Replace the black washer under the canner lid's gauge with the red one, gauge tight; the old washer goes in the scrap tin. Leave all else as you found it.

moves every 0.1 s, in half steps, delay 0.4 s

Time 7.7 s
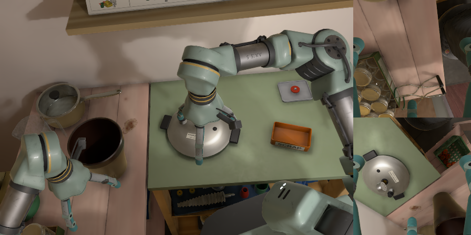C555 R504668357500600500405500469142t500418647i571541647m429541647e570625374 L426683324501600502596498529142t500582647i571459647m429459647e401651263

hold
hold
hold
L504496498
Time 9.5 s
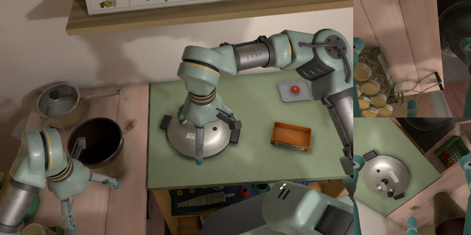C555 R504668357500600500405500469142t500418647i571541647m429541647e570625374 L426681323500600500595500531142t500582647i571459647m429459647e402649264

hold
hold
hold
hold
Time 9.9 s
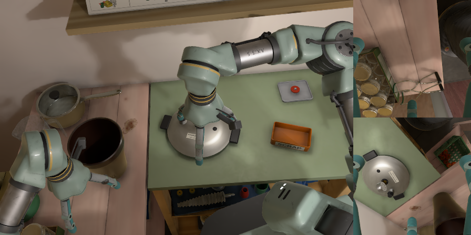C555 R504668357500600500405500469142t500418647i571541647m429541647e573616369 L426681323500600500595500531142t500582647i571459647m429459647e402649263

hold
R504498500t500505500i496498500m504498500 L506496499t500495500i495503500m504503500
R506502501t500512500i490494500m510494500 L508498498t500488500i489506500m511506500
R508508505501500503500i490494500m510494500 L517502499500504500500t500488500i490506500m510506500
R513518510502498504500t500509499i491495499m509495499 L529506499500506500500t500490500i491505500m509505500
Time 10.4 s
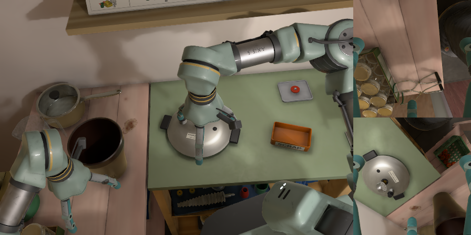C555 R504668357500600499405500469142t500418647i571541647m429541647e574613367 L426681323500600500595500531142t500582647i571459647m429459647e402649264

R517526518506498506500t500506500i491495500m509495500 L541508502500510500500t500494500i491506500m510505500
R521534523506498506500t500505500i490494500m510494500 L552512504500512500500t500495500i490506500m510506500
R523538524506498509500t500506500i490494500m510494500 L558514513500512500500t500495500i490505500m509506500
R524540526506498509500t500507500i490494500m510494500 L561514524500512500500t500494500i490505500m509506500
R524540526506498509500t500508500i490494500m510494500 L561516538500512500500t500493500i490506500m510506500
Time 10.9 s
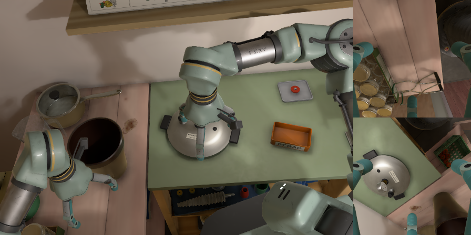C555 R505669358499600500405499469122t500431647i560534647m440534647e575614368 L428682323500600500596500529122t500569647i560466647m440466647e402649264

R525540528506498509500t500508500i490494500m510494500 L560516551500514500500t500492500i491506500m510505500
R525540528506498509500t500508500i490494500m510494500 L561516561500514500500t500491500i496503500m504502500
R525540528506498509500t500508500i490494500m510494500 L562516567500514500500t500491500i497502500m504502500
R524540526506498509500t500509500i489494500m511494500 L562516571501514498500t500491500
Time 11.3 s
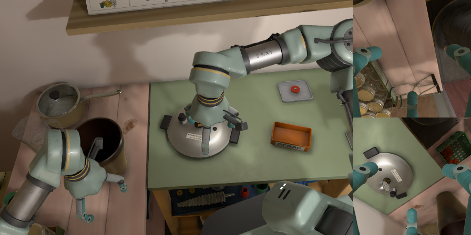C555 R507674361496600503405497468099t500438647i548528647m452528647e579617372 L436684325500600500597500524100t500562647i548472647m451472647e402649269

R524540526506498509500t500511500i489494500m511494500 L562516571501514498500t500499500i493503499m507504499
R524542526506498509500t500512500i489494500m511494500 L562514571503514499500t500489498i481511495m519511495
R524542526507498507500t500512500i489494500m511494500 L560516570502514501500t500496499i495502499m504502499
R525542528507498507500t500512500i489494500m511494500e534526514 L560516570502512501500t500498500i506497501m494497501
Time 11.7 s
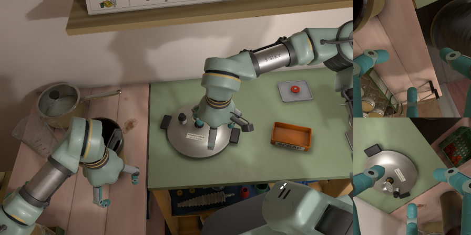C555 R511681366491599506406494467075t500448647i536521647m464521647e585622375 L444687333500600499599500517081t500551647i541477647m459477647e404647280

R525540528507498507500t500512500i495497500m505497500 L561516573500512500500i511494502
R525540528506498509500t500512500i495497500m505497500 L561516573500512500500m493496501
R524540526506498509500t500513500 L562514571500514500500
R524540526506496509500t500504498i493496497m507496497 L562516571500514500500
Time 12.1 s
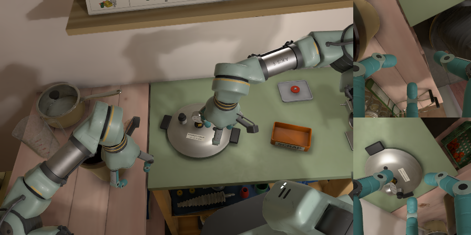C555 R514687370487599509406491466046t500462647i524514647m476514647e590626378 L453689344500600500600500510055t500542646i528484644m472484644e407647294

R524540526506496509500t500512494i481489490m519489490 L562516571503514499500
R524542526506498509500t500503499i496498498m504498498 L560516570503514499500
R524542526506498509500t500511497i490494495m510494495 L560516570503514499500
R524542526507498507500t500514494i485492490m515492490 L560516570500514500500
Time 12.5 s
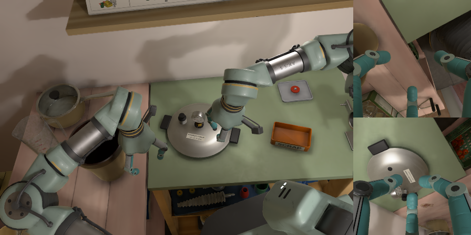C555 R517694375482598513407488464023t500479647i516510647m484510647e597632381 L463692357500600499600500502073t500545647i539478646m461478647e415647310

R524540526507498507500t500497502i505503503m495503503 L559516572500514500500
R525540528507498507500t500492504i509507505m491507505 L559516572500514500500
R524542526506498509500 L559516572502512501500
R524540526506498509500t500497502 L560516570502512501500
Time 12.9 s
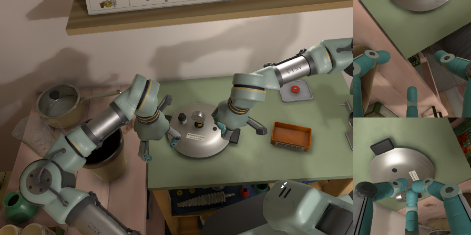C555 R520701380478596516409485462002t500488643i506503642m494503642e603637383 L471695368500600500600500495073t500545647i539478646m461478647e423647321

R524542526506498509500 L560516570502512501500
R524540526507498507500 L560514570501514498500
R524542526507498507500i501500500m499500500 L560514570501514498500e574514555
R521540527507498507500 L558516569501514498500e578516556
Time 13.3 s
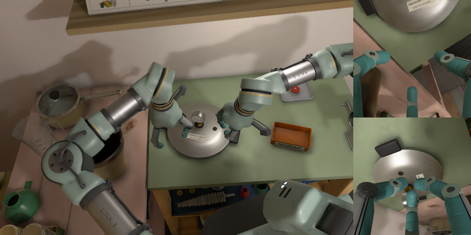C555 R523707384475595518409483461015t500483646i513507646m487507646e607641383 L479698377500600499599500489073t500545647i539478646m461478647e430647328

R521540527507498507500 L558516569502514501500e584518555
R522540525507498507500 L555516563502514501500e581514548
R521538523507498507500 L552514556502512501500
R517530518506498506500 L543512541502510501500
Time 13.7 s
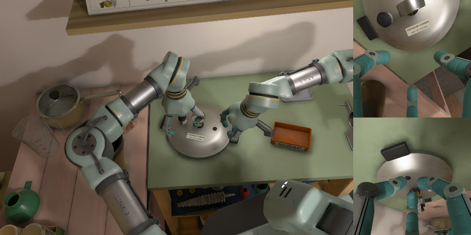C555 R526713388471593521411481459018t500482647i515509647m485509647e612647384 L488700388500600499598500482073t500545647i539478646m461478647e440648337

R511522512504498505500 L531508529
R505512508 L519504514501504498500
L510500506501502498500
R500500500
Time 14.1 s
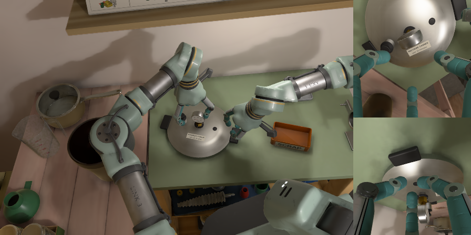C555 R530719393467591524412479458019t500482647i515509647m485509647e618652384 L496703399500600499597500475073t500545647i539478646m461478647e452650344

hold
hold
hold
hold
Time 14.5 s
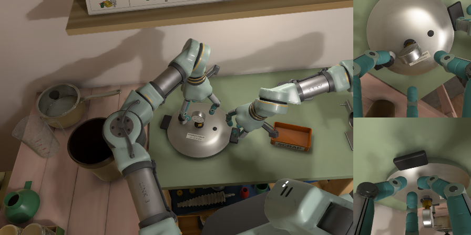C555 R531723394465590525413478457019t500482647i515509647m485509647e620655384 L501704403500600500596500472073t500545647i539478646m461478647e457651347

R499496497 L496498495
hold
R499494494
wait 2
R499498497
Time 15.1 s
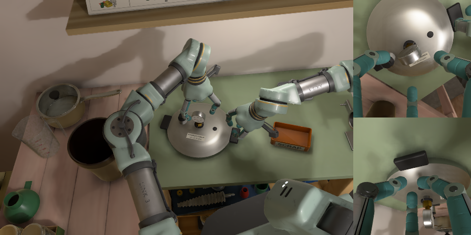C555 R531723395465590525413478457019t500482647i515509647m485509647e620655384 L501704403500600500596500472073t500545647i539478646m461478647e458651347

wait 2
R498498499502500501500 L496498500500502500500
L493498503
R499502497502502504500 L490500505500506500500
R501506498506502506500 L488504509500506500500
R501512498506502509500e513516498 L488516509500508500500
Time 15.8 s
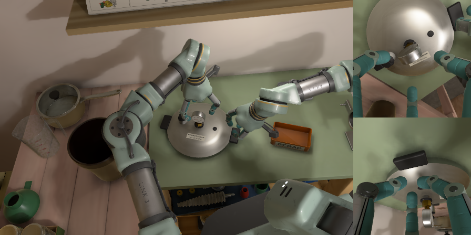C555 R531722394465590525413478457019t500482647i515509647m485509647e620655384 L501704403500600500596500472073t500545647i539478646m461478647e457651347

R500514500510502511500 L489528507
R500516500510502511500 L493542503
R500516500510502511500 L496550500
R498516499508500510500 L498550499
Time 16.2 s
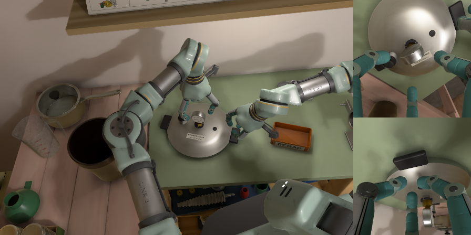C555 R531723394464589527413477457019t500482647i515509647m485509647e621656384 L499705404500600500595500470073t500545647i539478646m461478647e457651347

R498518499506500509500e510540499 L499546497
R498520499e507544500 L499534497
R500522500502500504500e507546500 L499522497t500496500i497502500m504502500
R499522497e504542500 Lt500495500i496502500
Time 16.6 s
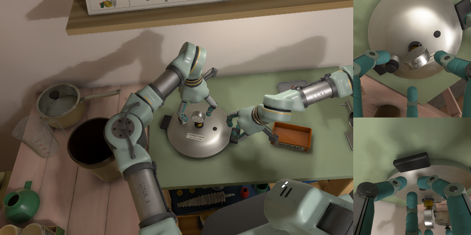C555 R531725395459586531414475457019t500482647i515509647m485509647e623659383 L498710405500600500595500468073t500545647i539478646m461478647e457654347

R499522497e506540499 Lt500495500i496502500m504502500
R499518497e503534499 L499500497t500495500i496502500m504502500
R499516497e498534499 Lt500500499i496502500m504502500
Lt500501500i496502500m504503500
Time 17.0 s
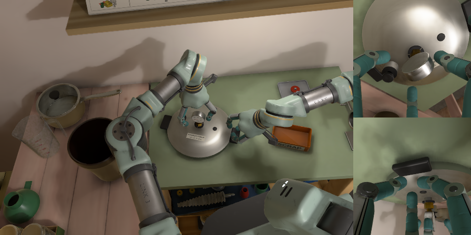C555 R531729395456583533415472456019t500482647i515509647m485509647e625666383 L498717405500600500595500468070t500543647i538478646m462478647e457658348

R499510497 Lt500501500i496502500m504503500
Rt500497501 Li496502500m504503500
Li496502500m505502500
Rt500496502 Li496502500m505502500
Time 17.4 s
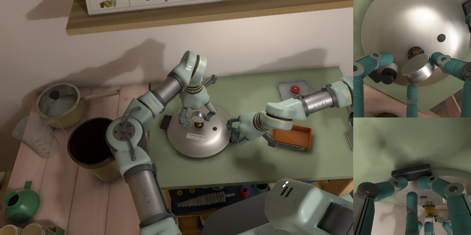C555 R531731395455583534415472456018t500484646i515509646m485509647e626670383 L498717405500600500595500468062t500540647i534480646m466481647e457659348

Rt500495502i502500501 Li496502500m505502500
Rt500495503i503499501 Li496503500m504503500
Rt500494503 Li496503500m504503500
Li496503500m504503500
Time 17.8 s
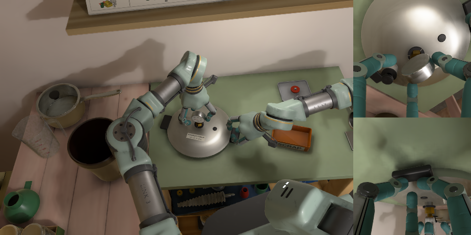C555 R531731395455583534415472456017t500485645i514509646m485509647e626671383 L498717405500600500595500468055t500541647i529483646m472484647e457659348

Rt500493503i504499501 Li496502500m504502500
Li496502500m505502500
Ri504500502 Li496502500m505502500
Rt500492504 Li496502500m504503500
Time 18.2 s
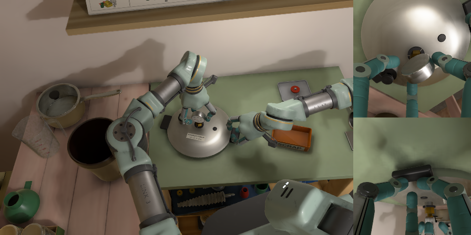C555 R531731395455583534415472456017t500485645i514509646m485509647e626671383 L498717405500600500595500468047t500541647i524486646m477487647e457659348

Li496502500m504503500
Rt500492504i505500502 Li496502500m505503500
Rt500491504 Li496502500m501500500
Li498501500
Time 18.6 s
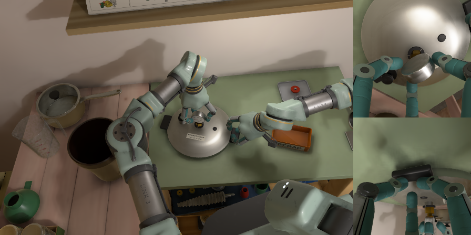C555 R531731395455583534415472456017t500484645i514508646m485509647e626671383 L498717405500600500595500468040t500541647i520489646m482489647e457659348

Lt500487497i486508492m516509491
Rt500490503i505501501 Lt500474491i472516480m530517478
Lt500465485i464521468m538522466
Lt500467486i465520470m537520468
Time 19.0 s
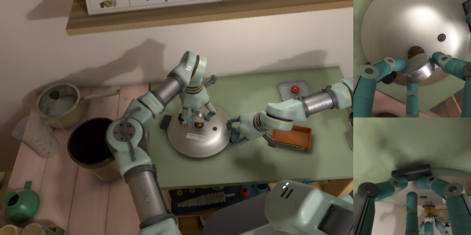C555 R531731395455583534415472455017t500484646i514508647m485509647e626671383 L498717405500600500595500468037t500541647i517490647m483490647e457659348

Rt500490504
Ri505501502 L497496498500498500500i466519471m536519469
Rt500489504 L497496498500494500500
L498496496500484500500
L498496496500472500500
Rt500489504 L498496496500462500500
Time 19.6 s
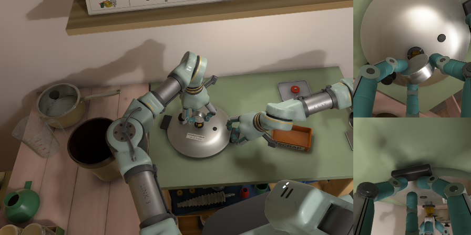C555 R531731395455583534415472455018t500484646i515508646m485509647e626671383 L498717405500600500595500468030t500537646i515492645m486493646e457659348

L498496496500456500500
Rt500488504i505502502 L496496495500454500500i465518471
L497496493501452498500
L497496493502452501500
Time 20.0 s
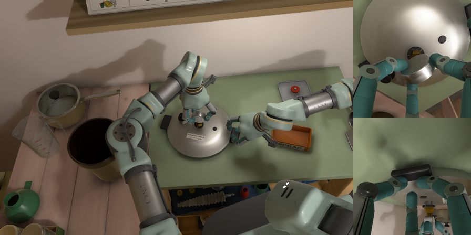C555 R531731395455583534415472455018t500483646i515508646m485509647e626671383 L498717405500600500597500476030t500537646i515493645m486493646e457659348

L499496494500452500500
Rt500488504 L499496494500452500500e498512499
L499496494500450500500
Rt500487504 L499496494500450500500
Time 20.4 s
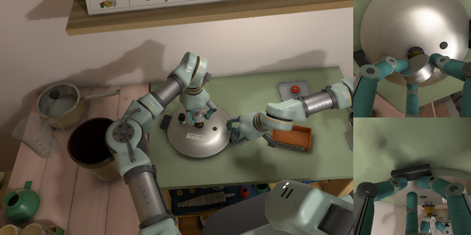C555 R531731395455583534415472455018t500483646i515508646m485509647e626671383 L498717404500600500600500499030t500537646i515493645m486493646e456660348

L499496494500450500500
Rt500488504 L499496494500452500500i464517471m536519470
L499496494500452500500
L499496494500454500500
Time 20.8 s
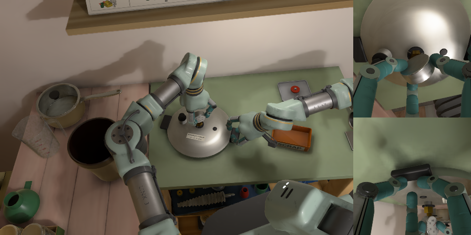C555 R531731395455583534415472455019t500483646i515508646m485509647e626671383 L498717404500600500597500524030t500537646i515493645m486493646e456661348

L499496494500456500500
L499496494500466500500
Ri504502503 L498496496500476500500
hold
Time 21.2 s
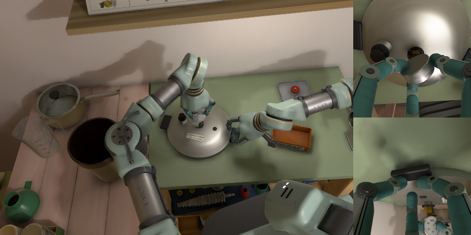C555 R531731395455583534415472455019t500483646i515508646m485509647e626671383 L499717403500600500588500547030t500537645i515492645m486493646e455662348

hold
Rt500489504i505502502
hold
hold
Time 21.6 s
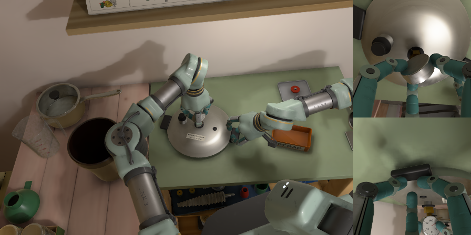C555 R531731395455583534415472455019t500483646i515509647m485509647e626671383 L499717403500600500579500562030t500537645i515492645m486493646e455663348

Lt500483495i480509488m521510487
R501510498 Lt500501500i499500500m501500500
R501508498 L498496499t500501500i501499500m499499500
Lt500502500i502499500m498499500
Rt500490504 L500498500t500502500i502498500m498498500
Lt500507500i510493500m490494500
Ri506502501 Lt500510500i516490500m481488499
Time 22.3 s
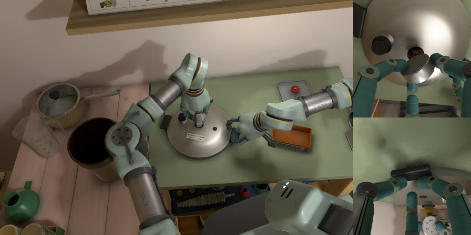C555 R531731395455583534415472455019t500483646i515509647m485509647e626671383 L499717403500600499578500563032t500538646i516492646m485492646e455663348

L503498499t500506501i514491501m484490500
Ri505501501 L504498500t500500501m491494500
L506498501t500495500
Rt500491503 L507498504t500493500
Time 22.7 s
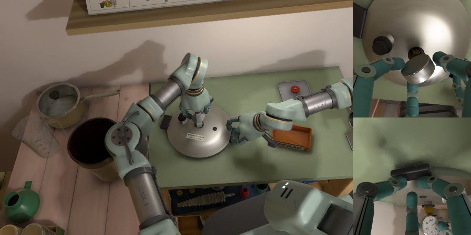C555 R531731395455583534415472455019t500483646i515509647m485509647e626671383 L499717403500600500578500563046t500544646i522488646m479489646e455663348

L507498504t500493500
Ri503500501 L505496503t500495500
L503494502t500497500
Rt500492503 L502492501
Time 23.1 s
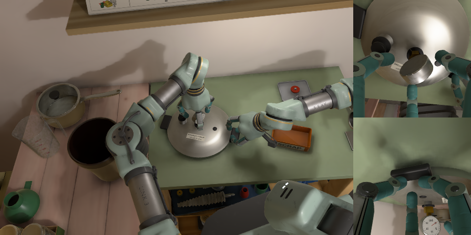C555 R531731395455583534415472455020t500482647i516510647m485509647e626671383 L499717403500600499578500563064t500544646i533481647m467481646e456663348

Ri503499501
Ri502499501 L501494498
L499496497500506500500
L499496497500524500500e503506502
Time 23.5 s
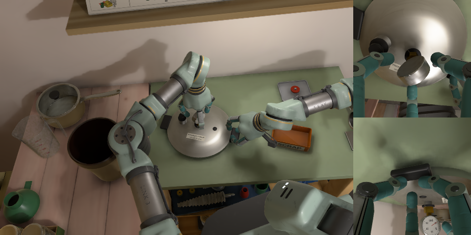C555 R531731395455583534415472455020t500482646i516510647m485509647e626671383 L500717404500600499578500563061t500539647i533481647m467481646e457663349

L499498497500550500500
Rt500493503i502498501 L498498499501584498500
L499498497501614498500
L498498499501636498500
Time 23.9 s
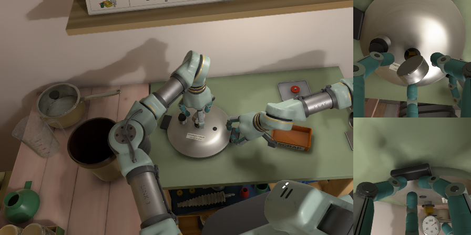C555 R531731395455583534415472455020t500482646i516510647m485509647e626671383 L500716404500600499578500562061t500539647i533481647m467481646e458662349

Ri502498500 L499498497500646500500
L499498497500650500500
L501498498500648500500e507480500
Ri501498500 L501498498500630500500
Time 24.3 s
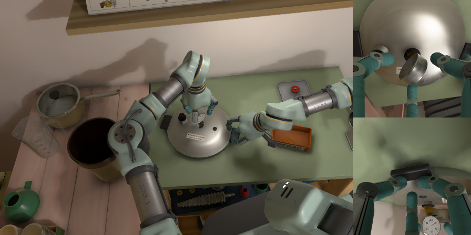C555 R531731395455583534415472455019t500483647i516509647m485509647e626671383 L500716404500600500599500516061t500539647i533481647m467481646e457660348

L501498498500606500500
L498498499500570500500
L498498499500540500500
Ri501499501
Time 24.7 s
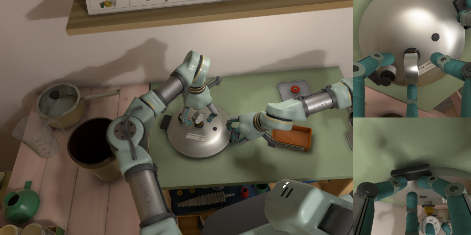C555 R531731395455583534415472455019t500483646i516509647m485509647e626671383 L500716404500600500587500451061t500539647i533481647m467481646e457657348

hold
Ri501500501
Rt500493502
hold
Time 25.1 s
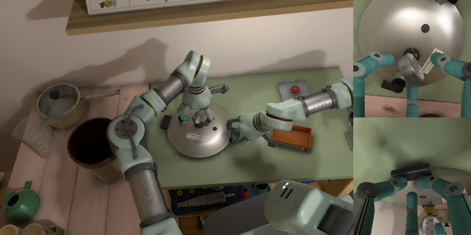C555 R531731395455583534415472455018t500483646i515508646m485509647e626671383 L500716404500600500562500422061t500539647i533481647m467481646e458656348

Ri502501500
hold
Rt500493503 L499498497500498500500
R501506498i503501501 L499498497500492500500
L499498497500482500500
L499498497500470500500
L499498497500460500500
L499498497500454500500
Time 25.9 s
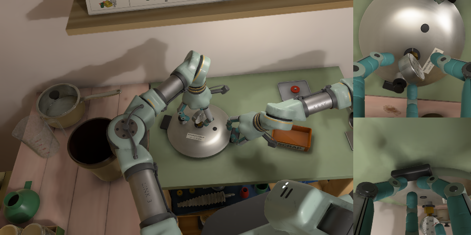C555 R531731395455583534415472455018t500483646i515508646m485509647e626671383 L500716404500600500562500421061t500539647i533481647m467481646e458655348

L498498499500450500500
L498498499500450500500
L498498499500450500500e502520504
Rt500492504 L501500498500452500500
